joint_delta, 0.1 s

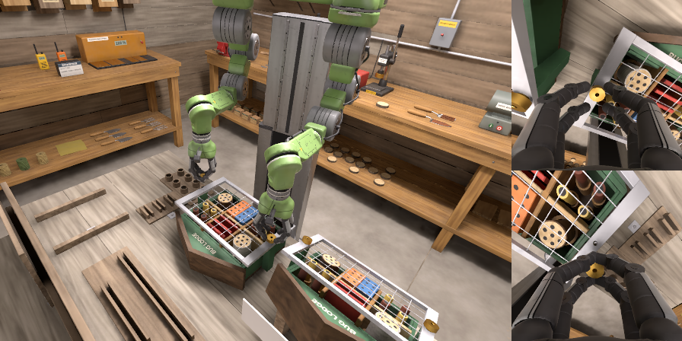R joints -12 -57 84 75 136 125 -150, 348 -142 961, 0 0 -100, 46 -89 0, 0, tips 20 -4 145, 18 2 144, -18 1 144, -18 -5 145. L joints -1 -28 80 49 44 -126 145, 463 190 961, 0 0 -100, 18 -98 0, 19, tips 19 17 147, 18 -17 147, -18 -17 147, -18 17 147. Torso joints 830. Base. Camera 1009 384 1581, -74 -36 -57, -48 88 7

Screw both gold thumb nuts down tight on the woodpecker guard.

R496516497487500500505500t499524485i500469478m500469477r500534476 L500496496504496507496501t500500500i500500500m500499500r500501500 B500500500
